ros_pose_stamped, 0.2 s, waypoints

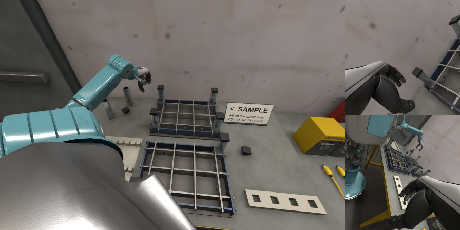R 458 -314 225, 0 0 -100, 0 100 0, 52, tips 15 13 124, 21 80 125, 4 80 125. L 388 649 201, 16 16 -97, -83 -51 -22, 48, tips 15 -15 124, 21 -78 125, 4 -78 126. Base. Head 51 44. Camera 91 64 612, 45 56 -70, 78 -63 0
right_pose: {position: {x: 0.4577, y: -0.3136, z: 0.2254}, orientation: {x: -0.001, y: 1.000, z: 0.000, w: 0.000}}
right_gripper: {position: 0.0518}
right_thumb: {thumb_x: 0.0153, thumb_y: 0.0133, thumb_z: 0.1243}
right_index: {index_x: 0.0211, index_y: 0.0804, index_z: 0.1255}
right_middle: {middle_x: 0.0038, middle_y: 0.0799, middle_z: 0.1254}
left_pose: {position: {x: 0.3876, y: 0.6485, z: 0.2012}, orientation: {x: -0.868, y: 0.484, z: -0.030, w: 0.111}}
left_gripper: {position: 0.0478}
left_thumb: {thumb_x: 0.0147, thumb_y: -0.0154, thumb_z: 0.1242}
left_index: {index_x: 0.0212, index_y: -0.0781, index_z: 0.1254}
left_middle: {middle_x: 0.0037, middle_y: -0.0782, middle_z: 0.1256}
base: {forward: 0.0000, left: 0.0000, turn_left: 0.000}
head: {pan: 0.889, tilt: 0.769}

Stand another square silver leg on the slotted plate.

right_pose: {position: {x: 0.4578, y: -0.3136, z: 0.2253}, orientation: {x: -0.001, y: 1.000, z: 0.000, w: 0.000}}
right_gripper: {position: 0.0517}
right_thumb: {thumb_x: 0.0154, thumb_y: 0.0136, thumb_z: 0.1243}
right_index: {index_x: 0.0210, index_y: 0.0799, index_z: 0.1255}
right_middle: {middle_x: 0.0039, middle_y: 0.0800, middle_z: 0.1254}
left_pose: {position: {x: 0.3420, y: 0.6770, z: 0.1930}, orientation: {x: -0.903, y: 0.419, z: -0.022, w: 0.091}}
left_gripper: {position: 0.0482}
left_thumb: {thumb_x: 0.0147, thumb_y: -0.0151, thumb_z: 0.1242}
left_index: {index_x: 0.0212, index_y: -0.0783, index_z: 0.1254}
left_middle: {middle_x: 0.0037, middle_y: -0.0784, middle_z: 0.1256}
base: {forward: -0.0001, left: -0.0001, turn_left: 0.000}
head: {pan: 0.887, tilt: 0.769}
